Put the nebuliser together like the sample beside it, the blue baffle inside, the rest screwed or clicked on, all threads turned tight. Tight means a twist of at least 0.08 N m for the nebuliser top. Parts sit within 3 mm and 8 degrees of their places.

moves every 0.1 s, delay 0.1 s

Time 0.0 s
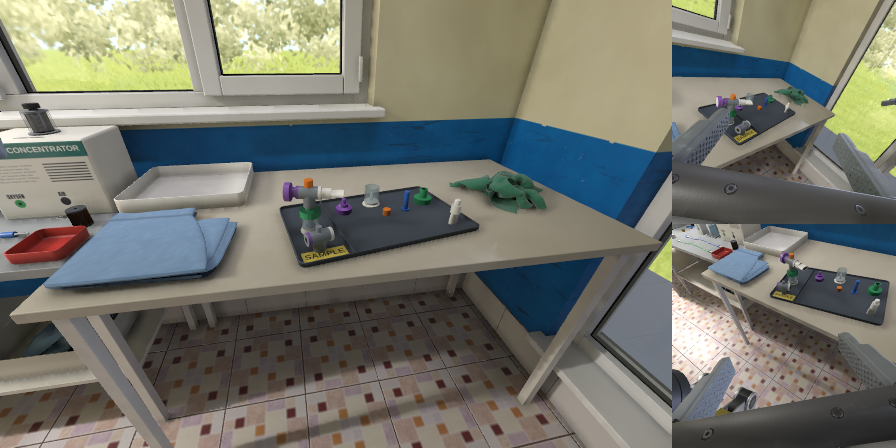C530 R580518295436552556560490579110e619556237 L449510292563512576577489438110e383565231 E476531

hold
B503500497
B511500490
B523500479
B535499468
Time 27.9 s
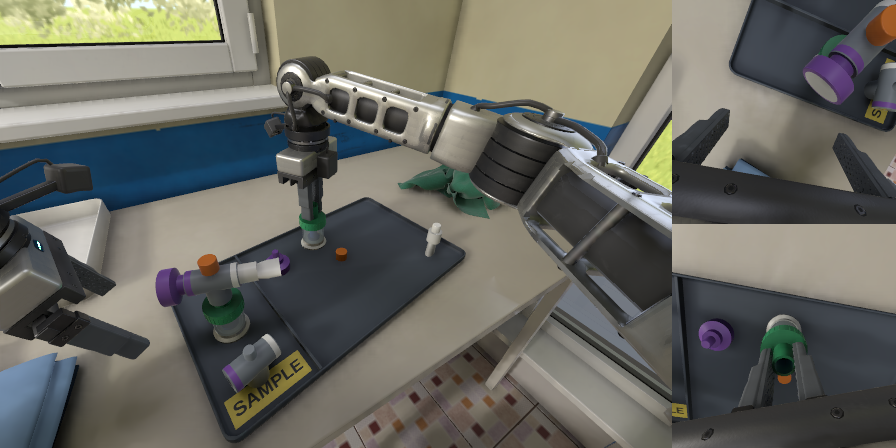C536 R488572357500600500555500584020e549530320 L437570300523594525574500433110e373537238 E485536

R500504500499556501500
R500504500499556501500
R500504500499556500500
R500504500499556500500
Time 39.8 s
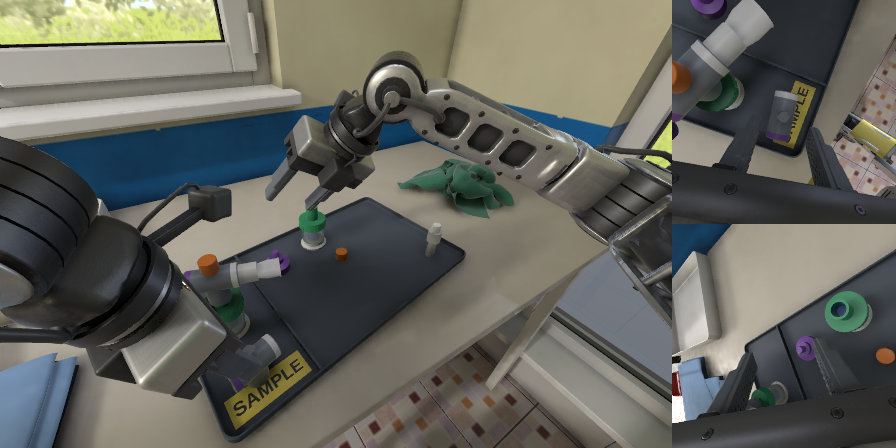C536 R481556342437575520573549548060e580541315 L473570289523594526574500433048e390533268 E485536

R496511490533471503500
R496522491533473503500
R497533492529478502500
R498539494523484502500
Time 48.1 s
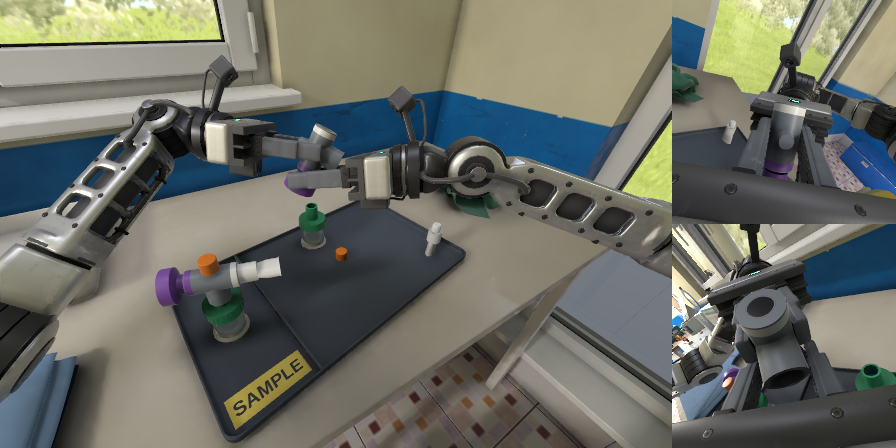C536 R486544337404518523527530591042e603551298 L495535338599508485488476404028e420559283 E485536

R506486503 L494510499
R506485504 L494512499500501502500
R506485505
R506485505
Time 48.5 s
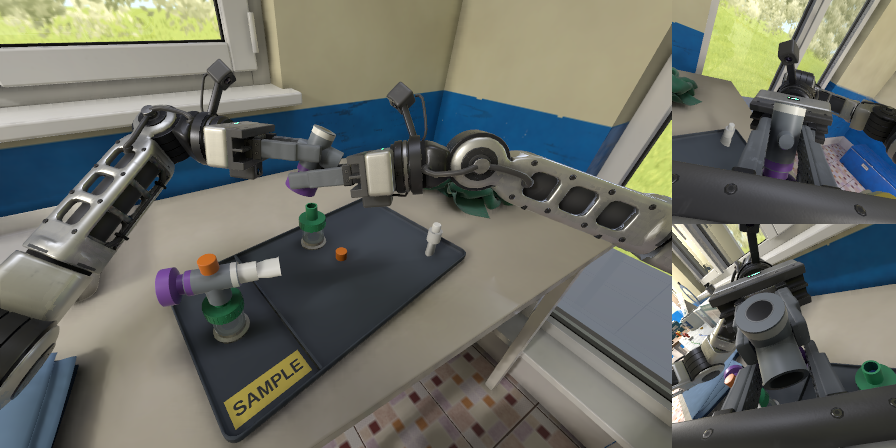C536 R486544337405522521527530591042e603550298 L495535338599506486487477403028e420560282 E485536

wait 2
R503491503501501502500 L497507500500500502500
R501497501500500501500 L499502500500500501500
R501499500 L500501499
R500500500500500500500
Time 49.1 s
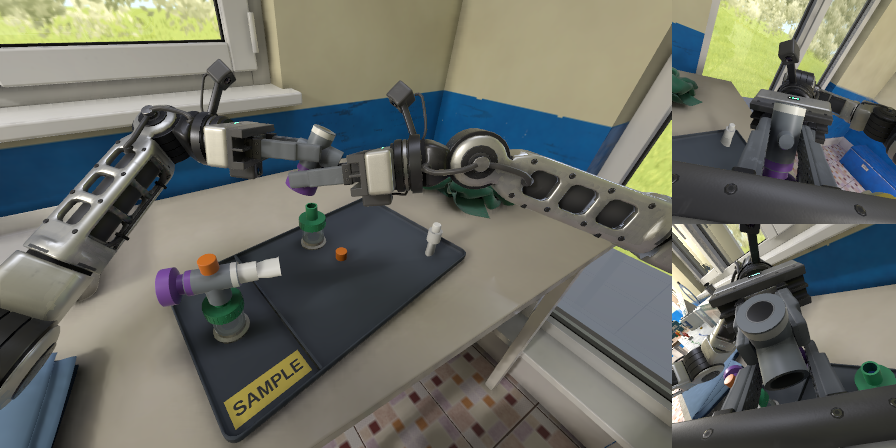C536 R486544337405522521527530591042e603550298 L495535338599506486487477403028e420560282 E485536

hold
R500500500499500500516 L499500500
L500500500
hold
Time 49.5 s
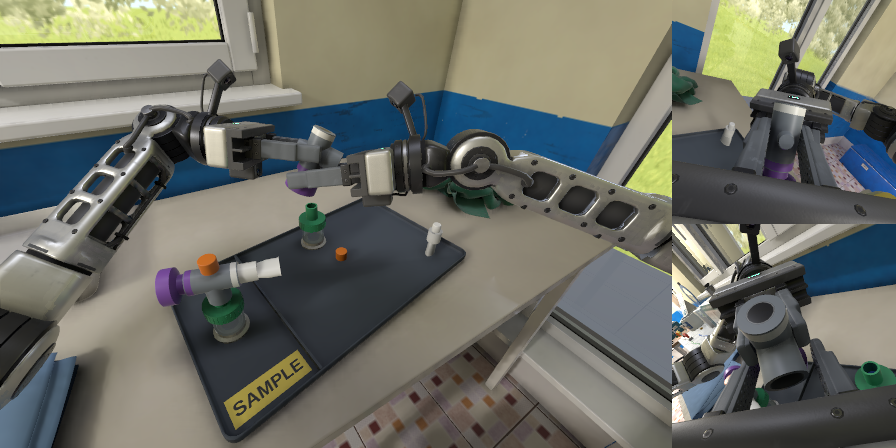C536 R486544337405521521527531591058e603550298 L495535338599506486487477403028e420560282 E485536

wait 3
R501500500
R506499499
R513497497
R524495494
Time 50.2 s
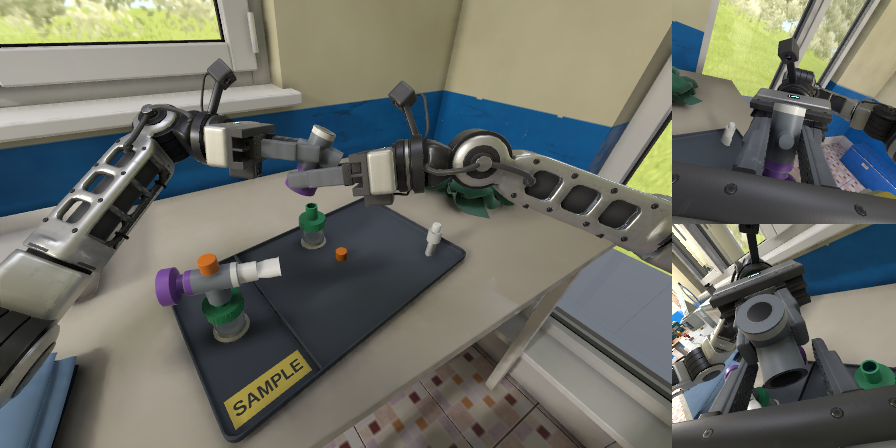C536 R487543337405522521527531591058e604550297 L495535338599506485487477403028e420560283 E485536

R534494494501501499484
R540495497501503496500
R544497502501506493500 L500500500499500500500
R551501507502509489500 L501501499494499501500
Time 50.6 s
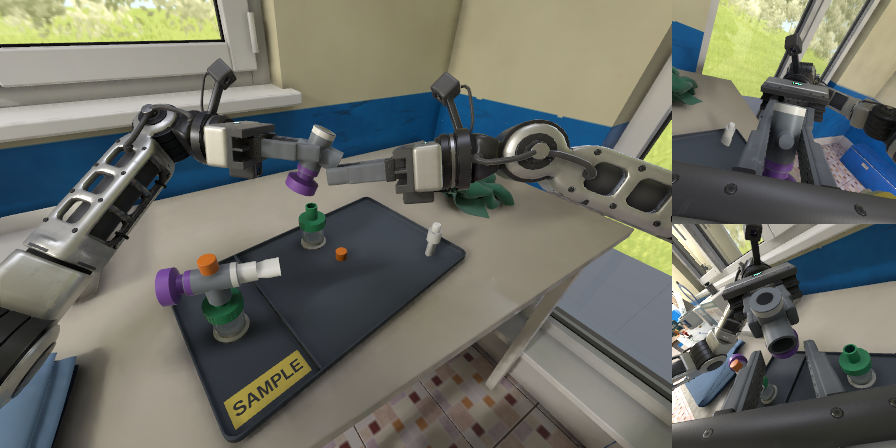C536 R501541335406524523530529591042e613545287 L495535338599506485487477403028e420560283 E485536

R557506512503512485500 L503501498487497504500
R561517514503513483500 L505502496477494507500
R562529514503513483500 L506503495467491509500
R559541513503513483500 L507504494461488510500
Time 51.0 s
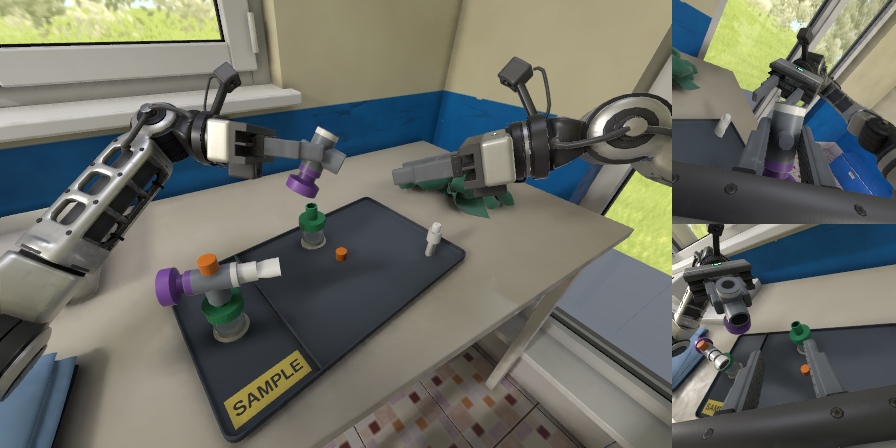C536 R525544339417540539549518585042e623534270 L496535337599509489493458409028e418560282 E485536

R553548511503512485500 L507504493459486510500
R539547508502508489500 L507504493459485509500
R524541504501505493500 L507505494459484507500
R511528502 L507504494458483506500
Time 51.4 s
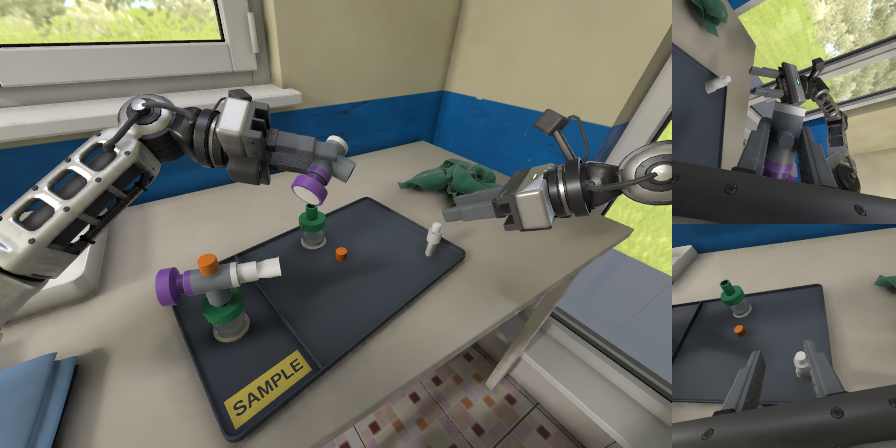C536 R547563344435554553565502576042e625525257 L499537334598520500517416449028e410556279 E485536

R503514501500501499500 L507504493458482505500
R500505500 L507504493459480503500
L507504493460479502500
R500500500 L507504493461478501500
